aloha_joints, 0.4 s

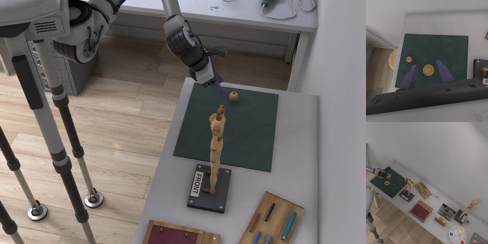R joints -46 108 87 137 110 78 -91, 658 -145 181, 56 -4 -83, -11 -99 -2, 48. Torso joints 632. Base. Camera 342 -1086 1098, 14 66 -74, 98 -21 -1
[-0.801, 1.893, 1.516, 2.398, 1.921, 1.369, -1.592, 0.44, 0.632, 0.000, 0.000, 0.000]

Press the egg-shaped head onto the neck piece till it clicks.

[-0.822, 1.823, 1.745, 2.382, 2.194, 1.447, -1.883, 0.44, 0.632, 0.000, 0.000, 0.000]
